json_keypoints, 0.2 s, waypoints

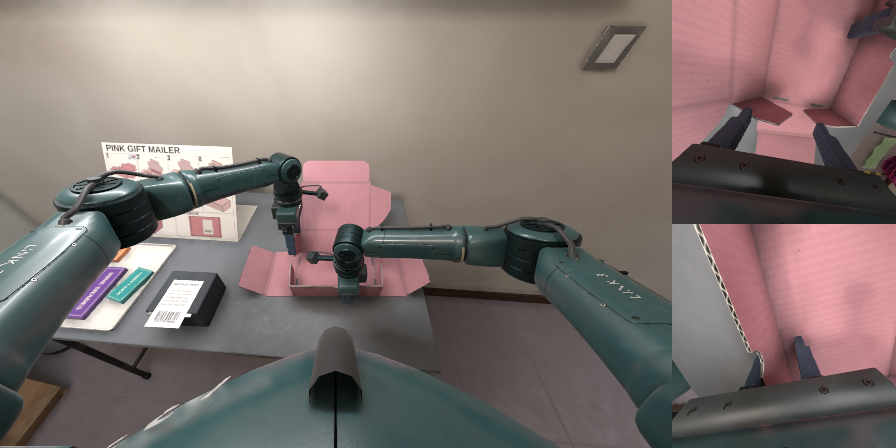R 415 -28 14, 2 0 -100, 100 0 2, 30. L 535 116 96, -15 0 -99, -99 0 15, 86. Base. Head 0 44. Camera 108 0 565, 72 0 -69, 0 -100 0
{"right": {"points": [412.5, -28.5, 134.1, 390.2, -28.0, 13.6, 439.8, -28.1, 14.7]}, "left": {"points": [553.0, 116.5, 215.0, 482.4, 115.7, 104.5, 586.9, 116.0, 88.3]}, "base": [0.0, 0.0, 0.000], "head": [-0.001, 0.768]}

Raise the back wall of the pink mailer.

{"right": {"points": [414.5, -30.1, 117.4, 388.4, -29.9, -2.4, 438.0, -30.0, -2.9]}, "left": {"points": [532.2, 116.4, 212.8, 459.3, 115.8, 103.9, 562.9, 116.0, 85.4]}, "base": [0.1, 0.0, 0.000]}
